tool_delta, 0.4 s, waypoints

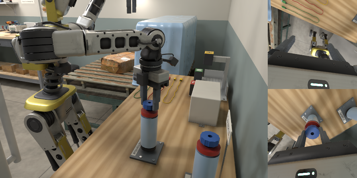R 50 301 590, 0 100 0, 65 0 -76, 43. L -11 30 1107, 0 100 0, -20 0 -98, 110. Base. Camera 494, 0 39 92, 100 0 0

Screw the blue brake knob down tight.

R501499500500500425511 L500500500 B500500500
